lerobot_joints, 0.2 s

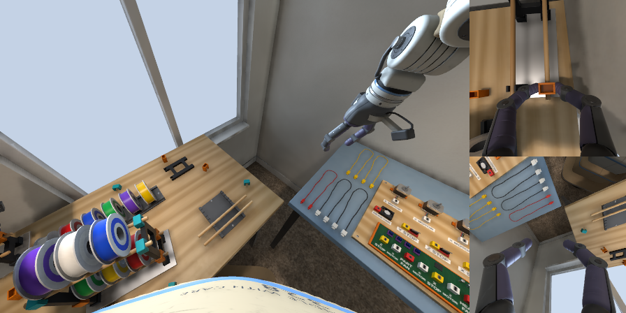R joints 137 33 -121 107 -72 25 53, 417 -269 1107, 17 0 -99, -28 96 -5, 52, tips 0 -34 146, 0 34 147. L joints 85 62 -130 36 -70 7 -69, 221 761 868, -32 34 -88, 75 66 -2, 19, tips 0 17 145, 0 -19 146. Torso joints 532. Base. Camera 98 5 1400, 67 2 -74, 3 -100 0
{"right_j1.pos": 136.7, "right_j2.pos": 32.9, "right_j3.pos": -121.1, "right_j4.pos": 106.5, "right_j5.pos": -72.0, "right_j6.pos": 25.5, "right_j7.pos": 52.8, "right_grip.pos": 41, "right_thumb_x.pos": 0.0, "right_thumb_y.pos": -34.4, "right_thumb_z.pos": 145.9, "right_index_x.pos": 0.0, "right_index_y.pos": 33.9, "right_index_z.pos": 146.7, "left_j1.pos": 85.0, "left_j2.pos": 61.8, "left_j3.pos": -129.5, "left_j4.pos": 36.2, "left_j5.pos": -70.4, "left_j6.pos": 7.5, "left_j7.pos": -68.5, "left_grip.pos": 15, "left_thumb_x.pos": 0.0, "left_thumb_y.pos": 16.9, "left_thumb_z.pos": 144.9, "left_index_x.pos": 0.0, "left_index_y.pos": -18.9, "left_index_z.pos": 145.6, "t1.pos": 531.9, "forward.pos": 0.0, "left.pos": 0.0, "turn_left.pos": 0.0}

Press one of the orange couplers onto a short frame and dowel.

{"right_j1.pos": 136.7, "right_j2.pos": 33.1, "right_j3.pos": -121.1, "right_j4.pos": 106.6, "right_j5.pos": -72.0, "right_j6.pos": 25.4, "right_j7.pos": 52.7, "right_grip.pos": 41, "right_thumb_x.pos": 0.0, "right_thumb_y.pos": -34.1, "right_thumb_z.pos": 146.2, "right_index_x.pos": 0.0, "right_index_y.pos": 34.3, "right_index_z.pos": 146.8, "left_j1.pos": 84.5, "left_j2.pos": 61.8, "left_j3.pos": -129.4, "left_j4.pos": 36.2, "left_j5.pos": -70.0, "left_j6.pos": 7.5, "left_j7.pos": -68.3, "left_grip.pos": 3, "left_thumb_x.pos": 0.0, "left_thumb_y.pos": -14.6, "left_thumb_z.pos": 127.7, "left_index_x.pos": 0.0, "left_index_y.pos": 29.6, "left_index_z.pos": 111.4, "t1.pos": 531.9, "forward.pos": 0.0, "left.pos": 0.0, "turn_left.pos": 0.0}
